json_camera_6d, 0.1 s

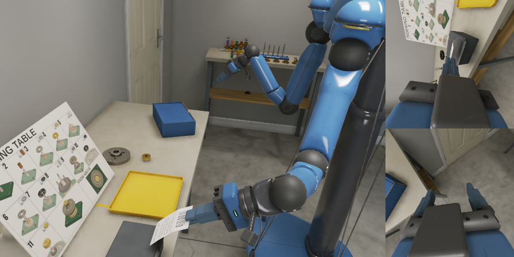R 161 -270 1662, -58 47 66, 57 -34 75, 80. L -2 203 710, -90 31 30, 41 84 36, 0. Base. Camera 666, 6 -89 -45
{"right": {"position": [0.161, -0.270, 1.662], "rotation": [-0.580, -0.812, 0.069, 0.568, -0.341, 0.749], "gripper": 0.080}, "left": {"position": [-0.002, 0.203, 0.710], "rotation": [0.140, -0.442, 0.886, 0.409, 0.841, 0.355], "gripper": 0.000}, "base": [0.000, 0.000, 0.000]}

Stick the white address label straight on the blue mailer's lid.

{"right": {"position": [0.161, -0.270, 1.662], "rotation": [-0.580, -0.812, 0.070, 0.568, -0.341, 0.749], "gripper": 0.080}, "left": {"position": [-0.003, 0.182, 0.746], "rotation": [0.123, -0.444, 0.887, 0.410, 0.837, 0.362], "gripper": 0.000}, "base": [0.000, 0.000, 0.000]}
